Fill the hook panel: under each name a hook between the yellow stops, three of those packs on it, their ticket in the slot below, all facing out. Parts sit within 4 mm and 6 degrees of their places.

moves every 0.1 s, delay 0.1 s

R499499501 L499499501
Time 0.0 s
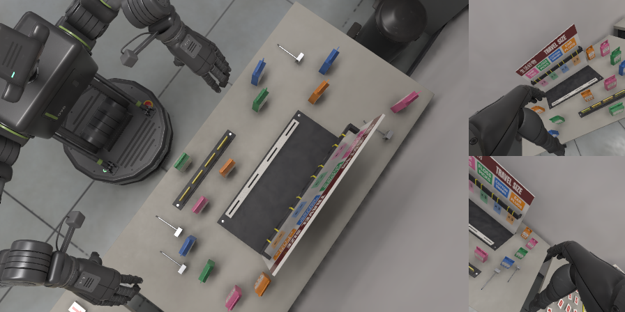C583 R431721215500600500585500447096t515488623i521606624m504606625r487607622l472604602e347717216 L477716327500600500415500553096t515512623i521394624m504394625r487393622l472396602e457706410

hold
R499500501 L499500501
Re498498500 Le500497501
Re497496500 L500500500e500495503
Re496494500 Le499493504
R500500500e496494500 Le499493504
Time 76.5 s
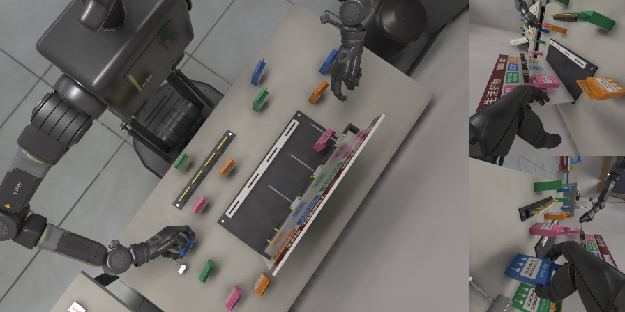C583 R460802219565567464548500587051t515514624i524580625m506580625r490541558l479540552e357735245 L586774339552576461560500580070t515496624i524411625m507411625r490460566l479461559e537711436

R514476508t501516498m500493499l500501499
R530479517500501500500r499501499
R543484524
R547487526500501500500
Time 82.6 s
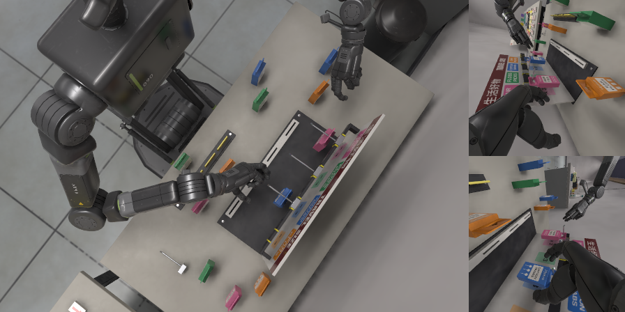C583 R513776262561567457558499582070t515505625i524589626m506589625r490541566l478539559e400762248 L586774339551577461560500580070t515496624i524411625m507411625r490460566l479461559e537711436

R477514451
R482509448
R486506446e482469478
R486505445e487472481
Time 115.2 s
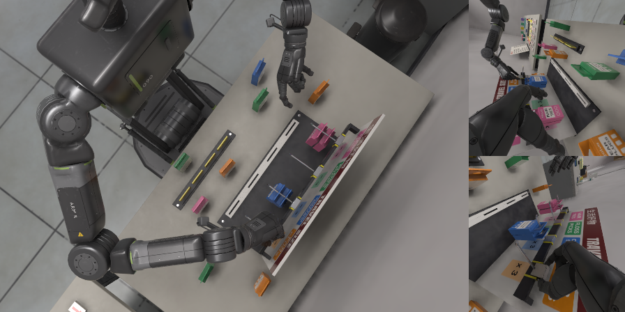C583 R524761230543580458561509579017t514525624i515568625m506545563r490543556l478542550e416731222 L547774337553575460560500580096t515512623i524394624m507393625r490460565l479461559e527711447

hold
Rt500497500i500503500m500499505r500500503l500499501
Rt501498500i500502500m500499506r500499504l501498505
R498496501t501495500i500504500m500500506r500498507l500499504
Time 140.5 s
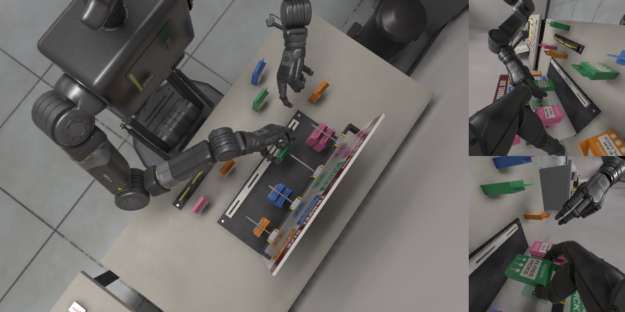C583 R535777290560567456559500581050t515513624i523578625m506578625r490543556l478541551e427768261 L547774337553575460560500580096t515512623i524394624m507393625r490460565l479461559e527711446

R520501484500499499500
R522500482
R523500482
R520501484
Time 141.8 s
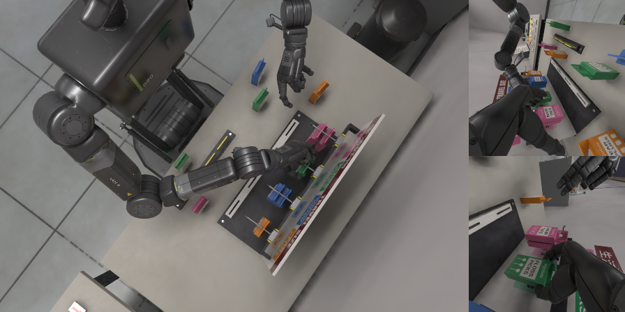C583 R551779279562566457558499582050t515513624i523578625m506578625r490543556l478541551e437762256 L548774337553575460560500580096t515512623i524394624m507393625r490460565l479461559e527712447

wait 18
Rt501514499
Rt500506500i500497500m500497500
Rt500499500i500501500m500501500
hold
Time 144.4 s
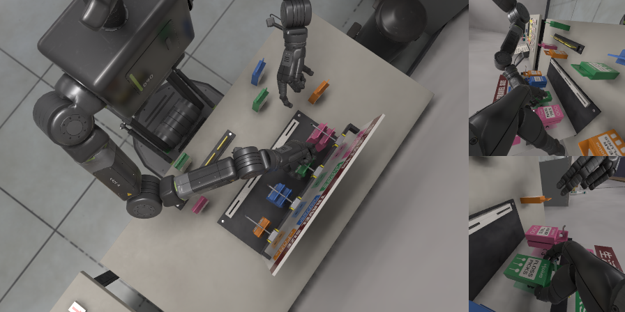C583 R551779279562566457558499582056t514510624i524581625m506581625r490543556l478541551e437762256 L548774337553575460560500580096t515512623i524394624m507393625r490460565l479461559e527711446

Rt500497500m500504500r500498504l500498505
Rt500498500r500499503l500499504
Rr500499506l500499503
R491496505t501497500i500505500m500505500l500500502
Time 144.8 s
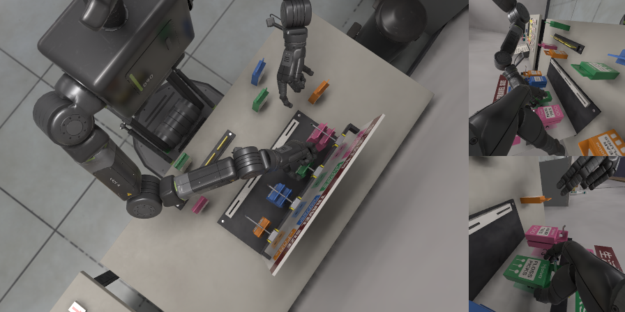C583 R551779279562566457558499582062t514508624i524585625m506585625r490541560l478540555e437762256 L548774337553575460560500580096t515512623i524394624m507393625r490460565l479461559e527711446

R479491514m500504500r500499505
R468487521l501500502
R462485525
R456488514t500499500r500500501l500500502e472510503
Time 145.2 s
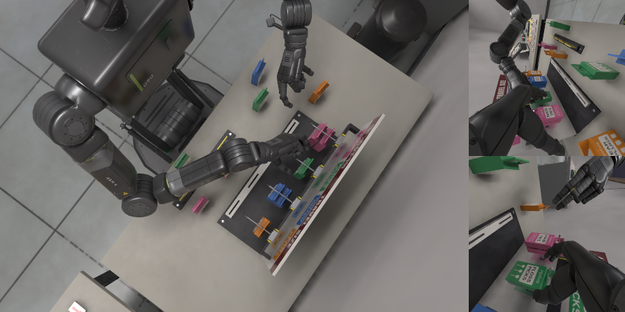C583 R542775285562566457558499582069t515505624i524589625m506589625r491540565l479539557e433764257 L548774337553575460560500580096t515512623i524394624m507393625r490460565l479461559e527712446

R452495496l500500502e461505493
R451502478e452498482
R454505470e449492477
R463506472500500501500
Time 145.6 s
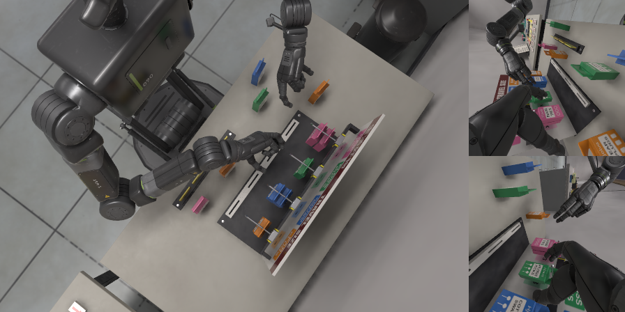C583 R523774283562566457558499582070t515504624i524589625m506589625r491540566l479539559e417766255 L547774337553575460560500580096t515512623i524394624m507393625r490460565l479461559e527711446

R474504480
R486502489
hold
hold
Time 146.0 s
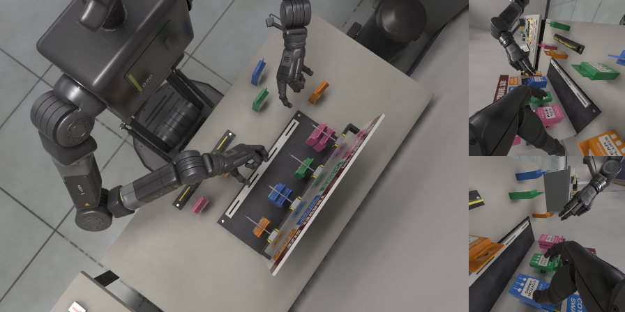C583 R514775276561566457558500582070t515504624i524589625m506589625r491540566l479539559e403762248 L547774337553575460560500580096t515512623i524394624m507393625r490460565l479461559e527711447

hold
hold
hold
B497504500
B490512500
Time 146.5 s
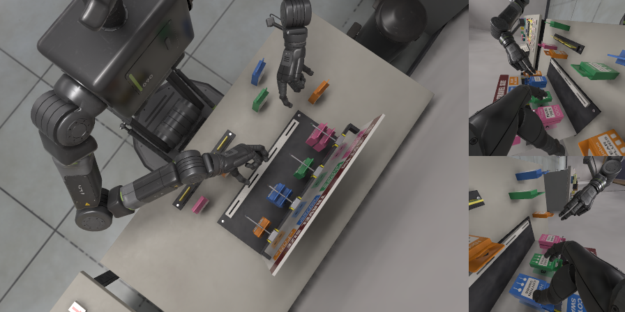C583 R514775276561566457558500582070t515504624i524589625m506589625r491540566l479539559e403762248 L547774337553575460560500580096t515512623i524394624m507393625r490460565l479461559e527711447

B481522499
B472532499
B466539499
B461545499
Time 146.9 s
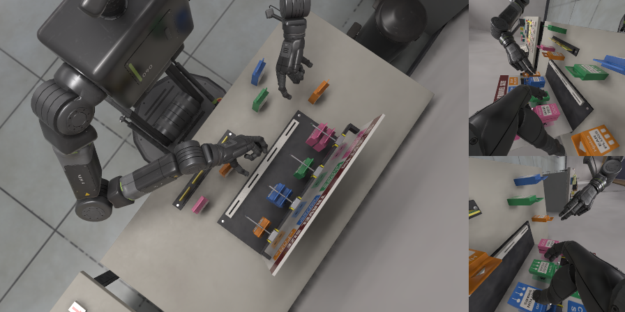C583 R513776286561567457558499582070t515504624i524589625m506589625r491540566l479539559e402762259 L547774347553575461560500580096t515512623i524394624m507393625r490460565l479461559e527711457

B459548498
B459548498
B461546499
B463542499
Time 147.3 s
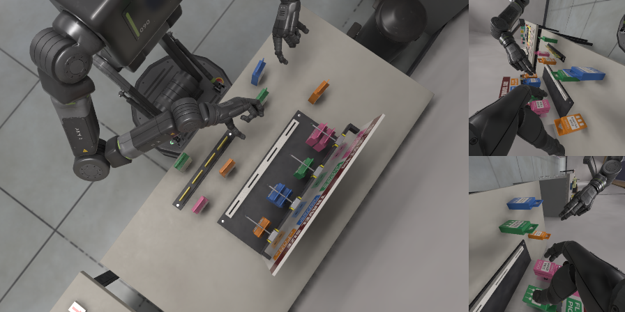C583 R511775313561566456558500581070t515504624i524589625m506589625r491540566l479539559e400762285 L545774374553575460560500580096t515512623i524394624m507393625r490460565l479461559e525711483

B468537499
B475529499
B483520499
B491510500
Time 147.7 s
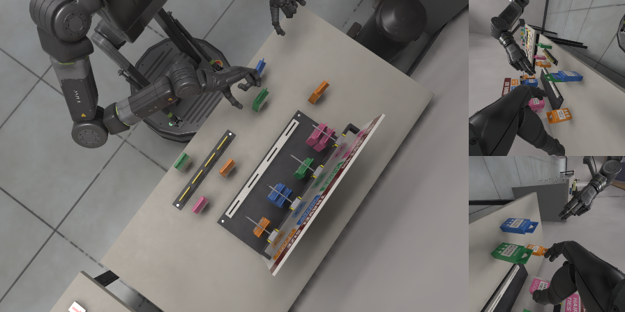C583 R509775335561566456559500581070t515504624i524589625m506589625r491540566l479539559e398762306 L543774395553575460560501580096t515512623i524394624m507393625r490460565l479461559e524712504

hold
hold
hold
hold
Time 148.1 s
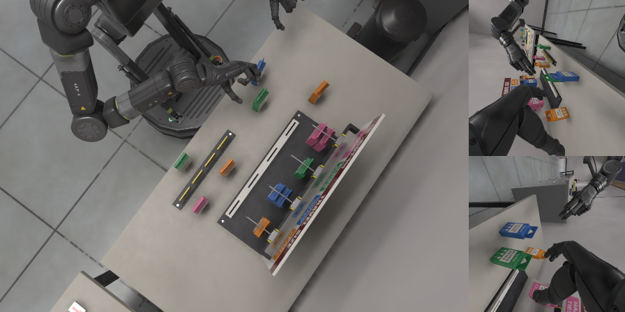C583 R509775337561566456559500581070t515504624i524589625m506589625r491540566l479539559e398762309 L543774397552575460560500580096t515512623i524394624m507393625r490460565l479461559e524712507

hold
hold
hold
hold
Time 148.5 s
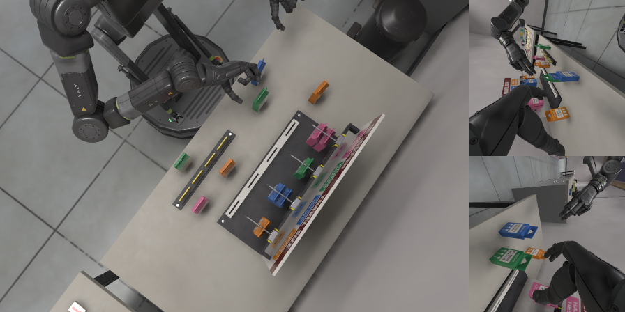C583 R509775337561566456559500581070t515504624i524589625m506589625r491540566l479539559e398762310 L543774398552575460560500580096t515512623i524394624m507393625r490460565l479461559e524711507

hold
hold
hold
hold
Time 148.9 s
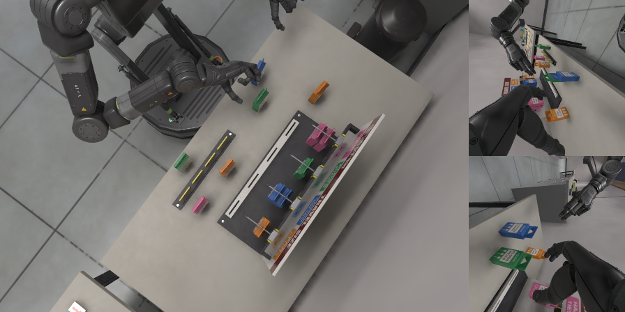C583 R509775337561566456559500581070t515504624i524589625m506589625r491540566l479539559e398762310 L543774398552575460560500580096t515512623i524394624m507393625r490460565l479461559e524711507

hold
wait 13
R490501490
R478503479
R467505469
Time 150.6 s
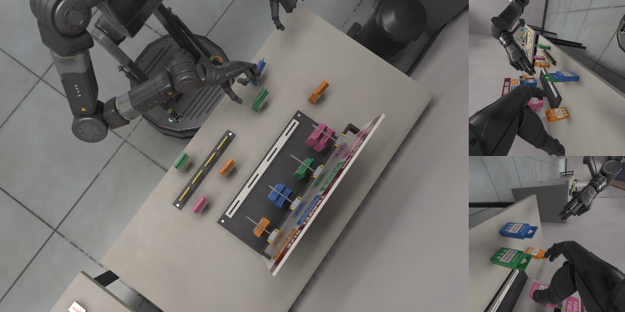C583 R508775336561566456559500581070t515504624i524589625m506589625r491540566l479539559e397762309 L543774398552575460560500580096t515512623i524394624m507393625r490460565l479461559e524711507

R462506466 L499499499
R459507464
R458508464
R459508465
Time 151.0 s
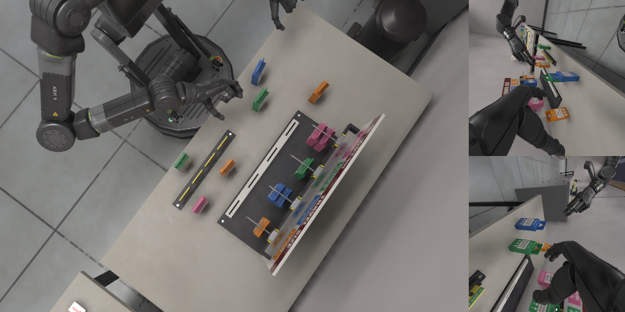C583 R493778323561566456559500581070t515504624i524589625m506589625r491540566l479539559e378749301 L543774398552575460560500580096t515512623i524394624m507393625r490460565l479461559e524711507

R458508465
R457508466500500501500
R457507466
R457507468
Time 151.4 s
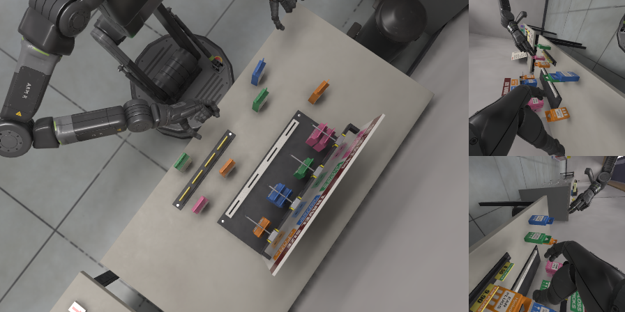C583 R475781309561567457558500581070t515504624i524589625m506589625r491540566l479539559e361725294 L543774398552575460560500580096t515512623i524394624m507393625r490460565l479461559e524711507

R456507470
R455507473500499500500
R458506476
R468505481
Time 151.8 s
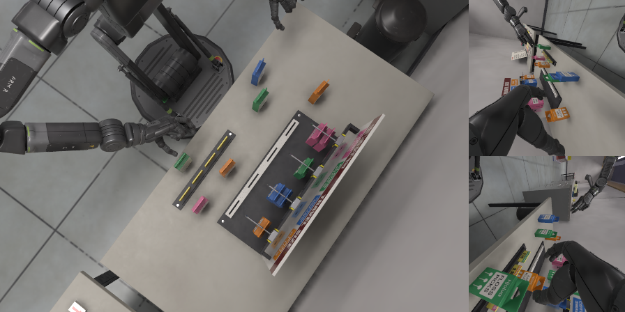C583 R457784298561567457558500582070t515504624i524589625m506589625r491540566l479539559e357701291 L543774398553575460560500580096t515512623i524394624m507393625r490460565l479461559e524711507

R480503488
R491502494
R498500498
hold
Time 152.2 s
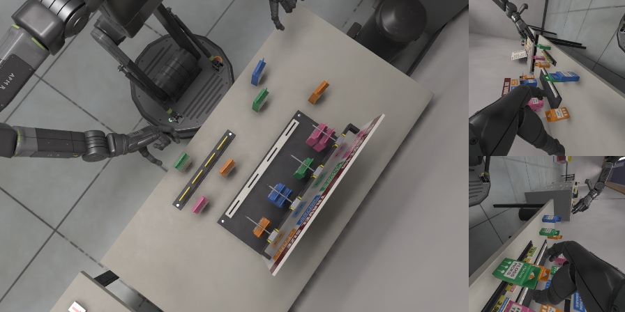C583 R447786292561567457558500582070t515504624i524589625m506589625r491540566l479539559e358691290 L543774398553575460560500580096t515512623i524394624m507393625r490460565l479461559e524711507

hold
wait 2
R502500501
hold
hold
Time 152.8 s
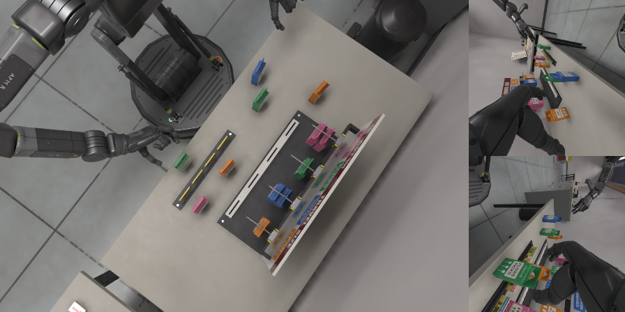C583 R447786292561567457558500582070t515504624i524589625m506589625r491540566l479539559e358691290 L543774398553575460560500580096t515512623i524394624m507393625r490460565l479461559e524711507

hold
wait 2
R506510496
R511521492
R514529488
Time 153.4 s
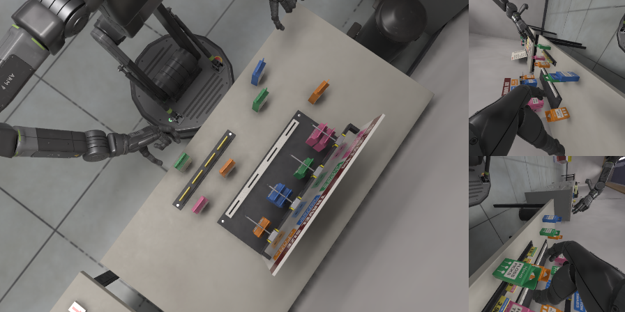C583 R448787292561567457558500582070t515504624i524589625m506589625r491540566l479539559e358693290 L543774398553575460560500580096t515512623i524394624m507393625r490460565l479461559e524711507

R516531487t500501500i500499500m500499500
R515528489t500507500i500493500m500493500
R512520493i500494500
R507511497500499501500i500498500m500498500
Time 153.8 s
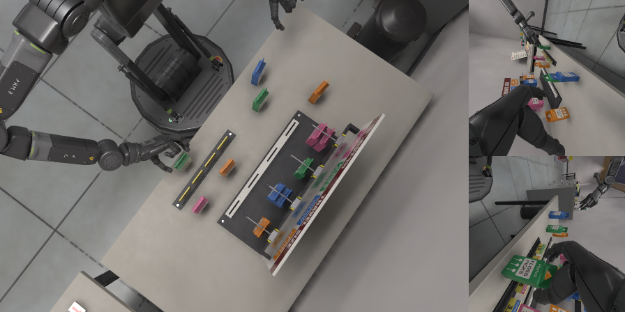C583 R454799287561567457558500582066t515506624i524588625m506587625r491540566l479539559e356713293 L543774398553575460560500580096t515512623i524394624m507393625r490460565l479461559e524711507

Rt500501500i500498500m500498500
R501500500t500504500i500495500m500495500
Ri500495500m500495500
Rt500504500i500496500
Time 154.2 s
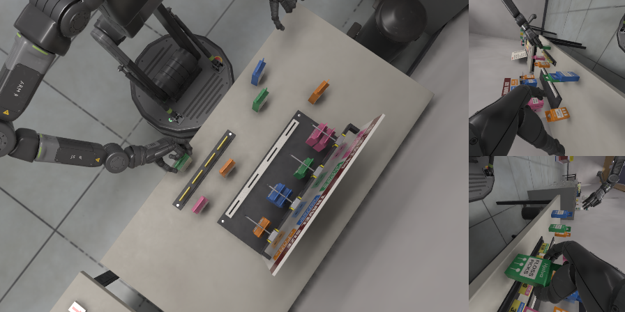C583 R456802286561567458557500582056t515511624i524582625m506582626r491540566l479539559e358716293 L543774398553575460560500580096t515512623i524394624m507393625r490460565l479461559e524711507

Rt500505500i500499500
Rt500510499i500497500m500496499r500500497l500500498
Rt501515498i499494499m500494498l501500497
hold
Rt501515498i499491499m500491498r500500497l501501498
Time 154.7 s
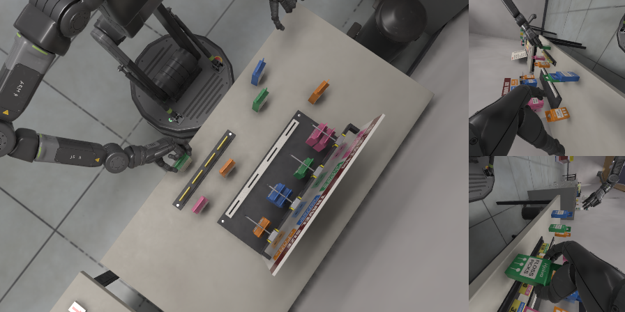C583 R456802286561567458557500582051t515514624i524580625m506580625r491540564l479539557e358716293 L543774398553575460560500580096t515512623i524394624m507393625r490460565l479461559e524711507

Rt500513499l500500498
Ri500492500m500492499r499500497l500500498
Rt500512499i500493500m500493499r499500497l500500498
Rt500512499i500495500m500495500l500501498
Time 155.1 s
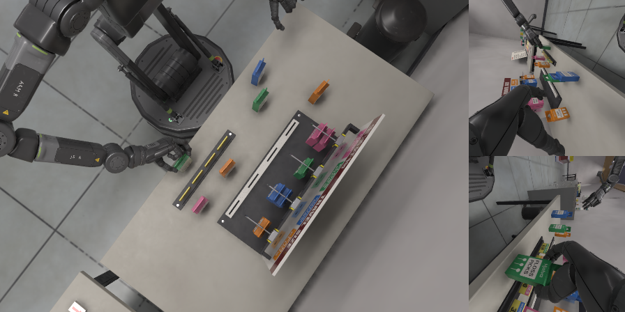C583 R456802286561567458557500582050t515513625i524579625m507579625r490540560l479540554e358716293 L543774398553575460560500580096t515512623i524394624m507393625r490460565l479461559e524711507

Rt501510499i499496499r500501497l500501498
Rt501509499m499496499l500501498
Rt501508499i500496500
Rt500508499r500502499
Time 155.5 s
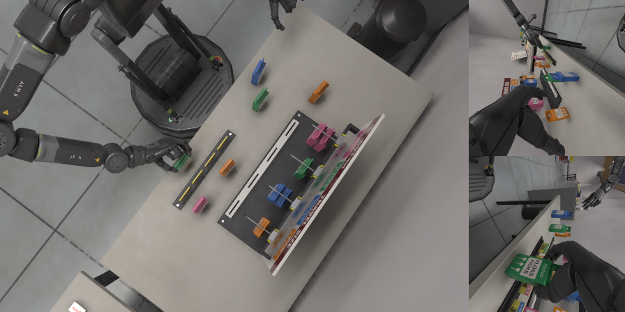C583 R456802286561567458557500582051t515513625i523579625m506579626r490541557l478541552e358716293 L543774398553575460560500580096t515512623i524394624m507393625r490460565l479461559e524711507

Rt500510499
Rt500511499m500495499
Ri499495499
Rr500501499l500501499
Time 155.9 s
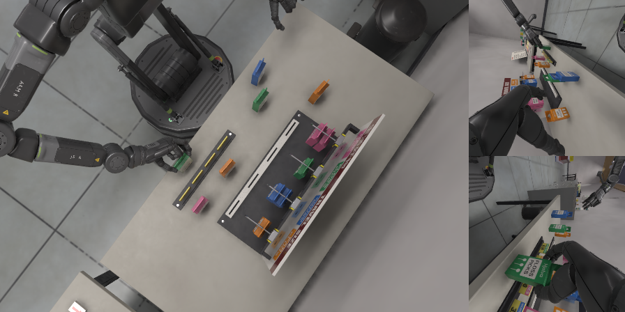C583 R456802286561567458557500582051t515513624i524580626m506579625r490542557l478541552e358716293 L543774398553575460560500580096t515512623i524394624m507393625r490460565l479461559e524711507

hold
hold
hold
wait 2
R501487503t501515498i500493499m500493498
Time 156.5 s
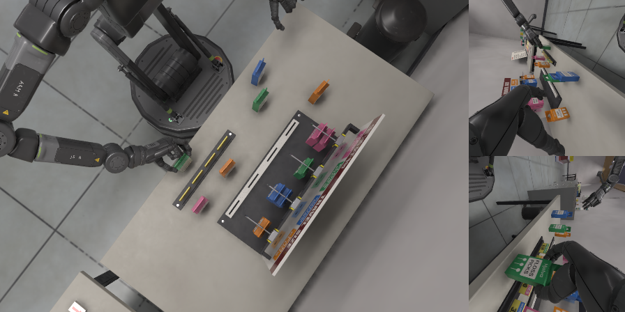C583 R456802286561567458557500582051t515513624i523579625m506579625r490543556l478542551e358716293 L543774398553575460560500580096t515512623i524394624m507393625r490460565l479461559e524711507

R502475509
R504472526t500516498m500493499
R508477543500501500500
R518480549
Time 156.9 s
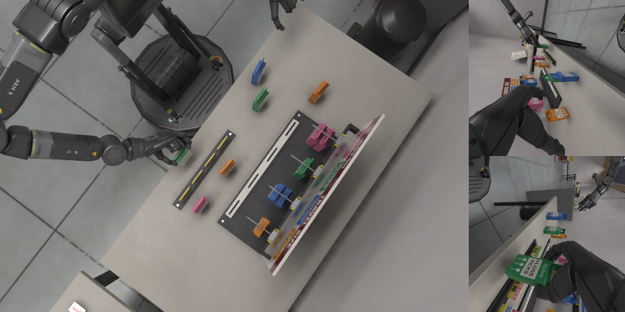C583 R457794293561567457557500582050t515514624i524579625m506579625r490543556l478542551e357710292 L543774398553575460560500580096t515512623i524394624m507393625r490460565l479461559e524711507

R529482544
R540484530500501499500e517531497
R545487520e523537497
R548490510e531536495
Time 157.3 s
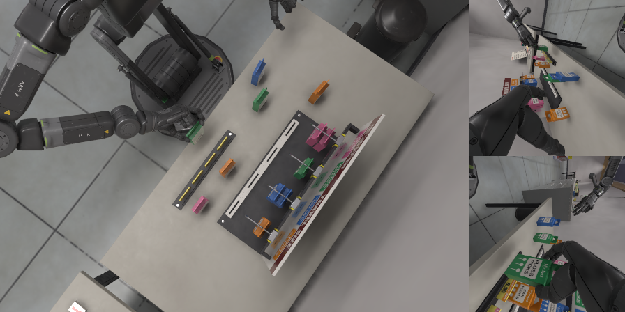C583 R469787309560567456559500581050t515514624i524579625m506579625r490543556l478542551e359717292 L543774398553575460560500580096t515512623i524394624m507393625r490460565l479461559e524711507

R553488502
R556489493
R556489486
R556489480t502515498
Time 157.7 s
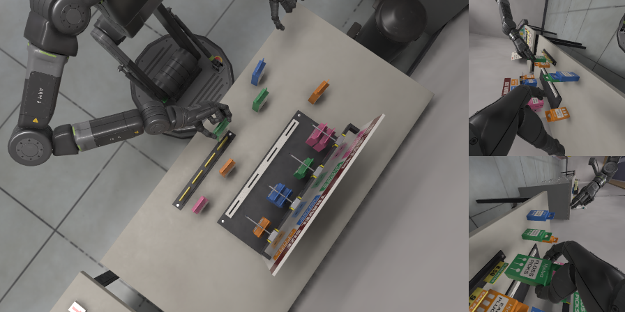C583 R491783309560567456559500581050t515514624i524579625m506579625r490543556l478542551e374731289 L543774398553575460560500580096t515512623i524394624m507393625r490460565l479461559e524711507

R554490479
R554490478
R553490479
R553490479
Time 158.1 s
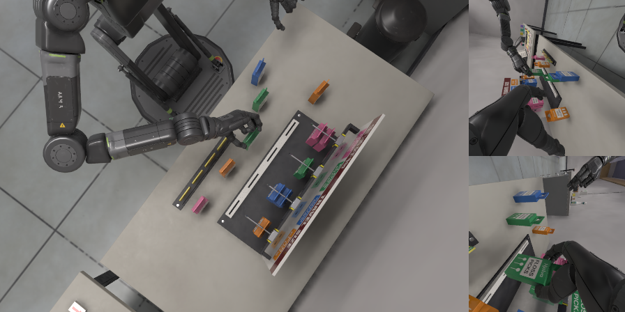C583 R513779301560567457559500581050t516514624i524579625m506579625r490543556l478542551e394733285 L543774398553575460560500580096t515512623i524394624m507393625r490460565l479461559e524711507

R551492479
R542495481
R528499485
R514501490
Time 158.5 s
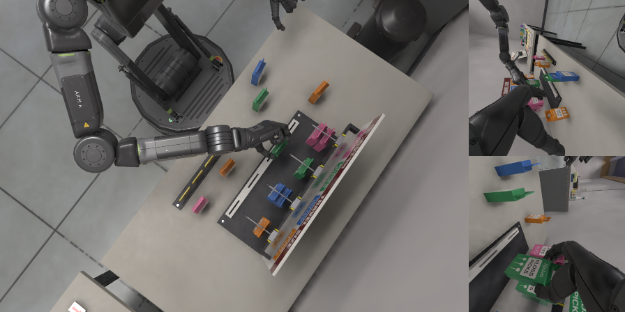C583 R533777293560567457559500581050t516514624i524579625m506579625r490543556l478542551e414732285 L543774398552575460560500580096t515512623i524394624m507393625r490460565l479461559e524711507

hold
hold
hold
hold
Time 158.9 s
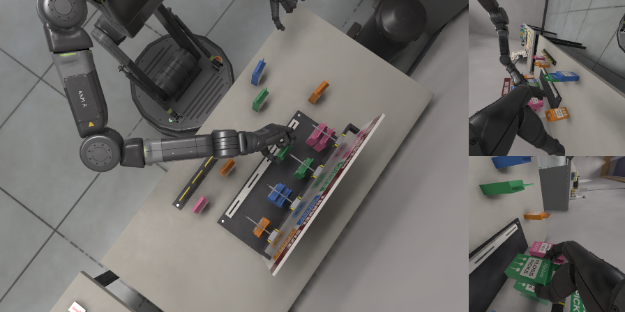C583 R535777291560567457559500581050t516514624i524579625m506579625r490543556l478542551e417731285 L543774398552575460560500580096t515512623i524394624m507393625r490460565l479461559e524711507

hold
hold
R498499499
R497499499
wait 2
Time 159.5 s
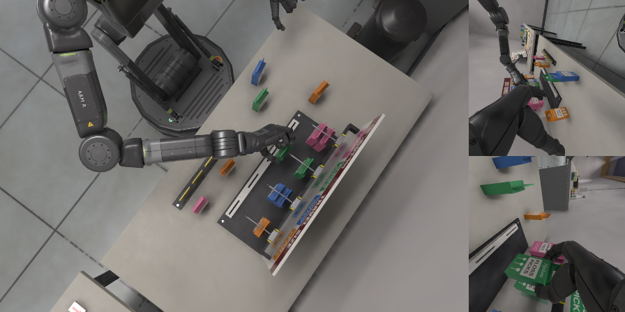C583 R535777291560567456559500581050t516514624i524579625m506579625r490543556l478542551e417731285 L543774398552575460560500580096t515512623i524394624m507393625r490460565l479461559e524711507

hold
R501499500
R506500495499499500500
R513500490499498499500
R518501486
R520501485
